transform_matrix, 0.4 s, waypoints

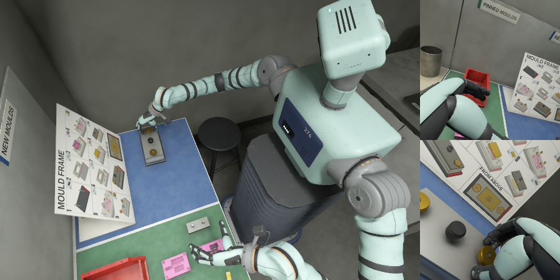R 521 -375 864, -2 -1 -100, 99 -17 -1, 35, tips 13 16 105, 20 63 105, 5 63 105. L 438 165 1029, 21 -87 -44, -94 -30 15, 81, tips 13 10 103, 18 -89 104, 3 -89 105. Base. Camera 512 307 1682, -23 -54 -81, -94 34 4
right matrix: 0.171 0.985 -0.016 0.521 0.985 -0.172 -0.013 -0.375 -0.016 -0.014 -1.000 0.864; gripper: 0.035; thumb: 0.013 0.016 0.105; index: 0.020 0.063 0.105; middle: 0.005 0.063 0.105
left matrix: 0.266 -0.942 0.206 0.438 -0.386 -0.300 -0.872 0.165 0.883 0.152 -0.443 1.029; gripper: 0.081; thumb: 0.013 0.010 0.103; index: 0.018 -0.089 0.104; middle: 0.003 -0.089 0.105
base: 0.000 0.000 0.000

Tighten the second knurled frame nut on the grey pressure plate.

right matrix: -0.660 0.751 -0.009 0.522 0.751 0.660 -0.005 -0.377 0.002 -0.010 -1.000 0.866; index: 0.020 0.064 0.105; middle: 0.006 0.063 0.105
left matrix: 0.267 -0.942 0.206 0.438 -0.385 -0.300 -0.873 0.164 0.884 0.153 -0.443 1.029
